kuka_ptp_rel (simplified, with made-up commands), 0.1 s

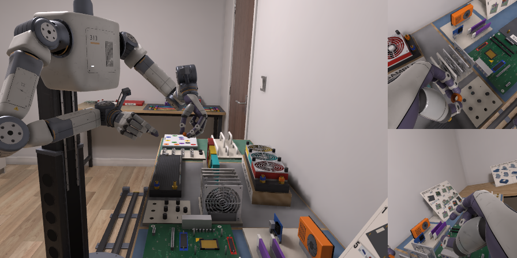R joints 15 37 -72 130 -59 -97 137, 440 -140 1081, 87 22 -44, 41 -82 39, 19, tips 15 23 124, 15 70 125, 7 43 74, -10 40 66, -22 39 60. L joints 43 21 -52 108 41 -87 81, 499 -21 1063, -25 -50 -83, -93 -10 35, 11, tips 15 -32 124, 24 -58 126, 7 -59 125, -10 -42 56, -22 -42 51. Torso joints 861. Base. Camera 888 -906 1299, -37 90 -22, 92 39 3

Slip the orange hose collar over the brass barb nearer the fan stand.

R: PTP_REL {A1 0.29, A2 1.86, A3 2.27, A4 2.16, A5 5.06, A6 -1.27, A7 -2.28}
R: GRIP(18.6)
L: PTP_REL {A1 -0.78, A2 0.75, A3 -2.43, A4 0.49, A5 -3.06, A6 0.99, A7 -1.38}
L: GRIP(0.0)
